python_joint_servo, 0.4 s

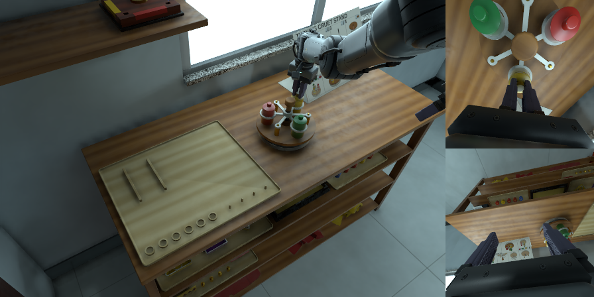R joints -35 19 -16 135 -12 -71 17, 287 -158 272, 40 14 -91, -34 94 0, 94. L joints 40 -7 -11 30 -8 -70 -32, 603 123 146, 0 -1 -100, 79 61 0, 16. Torso joints 696. Base. Camera -324 625 923, 67 -15 -73, -22 -98 0
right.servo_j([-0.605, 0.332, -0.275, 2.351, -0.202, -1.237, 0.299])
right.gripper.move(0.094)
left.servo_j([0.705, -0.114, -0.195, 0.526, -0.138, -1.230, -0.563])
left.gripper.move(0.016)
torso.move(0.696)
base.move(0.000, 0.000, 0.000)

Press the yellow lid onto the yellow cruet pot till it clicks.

right.servo_j([-0.607, 0.332, -0.273, 2.353, -0.203, -1.237, 0.299])
left.servo_j([0.730, -0.120, -0.199, 0.450, -0.125, -1.181, -0.569])
left.gripper.move(0.000)
